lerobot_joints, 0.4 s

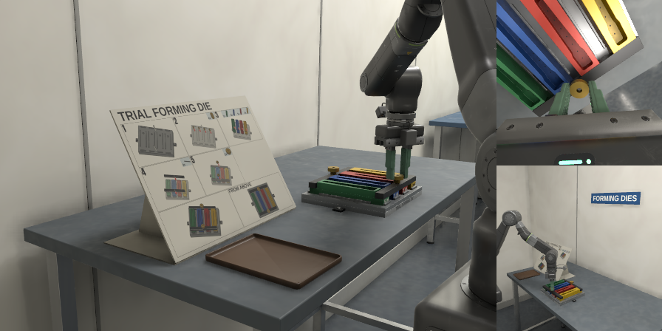R joints 38 45 79 0 56 -11, 443 -388 76, 0 0 -100, -46 -89 0, 29. Torso joints 483. Base. Camera -98 771 358, 65 -73 -21, -75 -66 0
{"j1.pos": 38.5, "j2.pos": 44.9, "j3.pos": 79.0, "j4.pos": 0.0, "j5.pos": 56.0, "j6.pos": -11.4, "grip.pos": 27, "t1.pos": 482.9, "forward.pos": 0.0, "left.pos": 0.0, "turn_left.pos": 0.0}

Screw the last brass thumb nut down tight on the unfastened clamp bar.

{"j1.pos": 38.4, "j2.pos": 44.8, "j3.pos": 79.3, "j4.pos": -0.1, "j5.pos": 55.8, "j6.pos": 40.6, "grip.pos": 0, "t1.pos": 483.0, "forward.pos": -0.1, "left.pos": 0.2, "turn_left.pos": 0.0}
